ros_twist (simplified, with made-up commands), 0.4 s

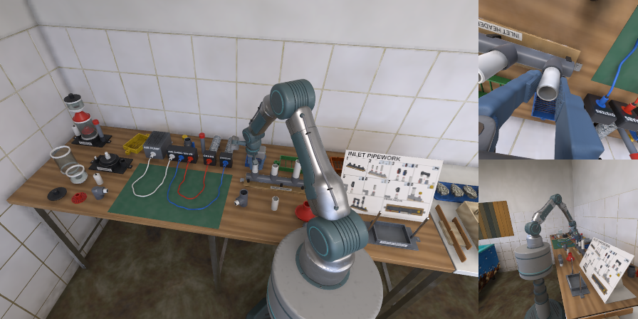R 620 96 115, 18 -7 -98, 35 94 0, 30. Base. Camera -300 350 1031, 72 -14 -68, -19 -98 1

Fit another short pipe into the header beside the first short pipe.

twist: {linear: {x: -0.002, y: 0.000, z: -0.001}, angular: {x: 0.00, y: 0.00, z: 0.00}}
gripper: {position: 0.043}
cmd_vel: {linear: {x: 0.000, y: 0.000}, angular: {z: 0.000}}
